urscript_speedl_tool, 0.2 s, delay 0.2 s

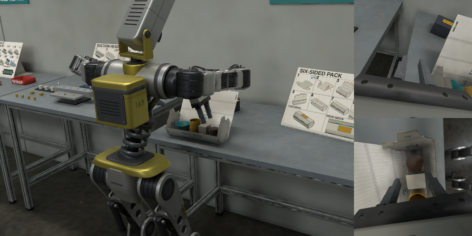R 99 641 1787, 27 96 -11, -48 3 -88, 60. L -124 610 1963, 47 50 72, 84 0 -55, 26. Base. Camera 1545, -2 33 94, 100 6 0

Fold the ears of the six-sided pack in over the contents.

speedl(in_tool([0.085, -0.014, -0.044, 0.40, 0.26, -0.52]), a=5) # right
rq_move(115) # right
speedl(in_tool([0.000, 0.000, 0.000, 0.00, 0.00, 0.00]), a=5) # left
rq_move(194) # left
set_base([0.000, 0.000, 0.00])
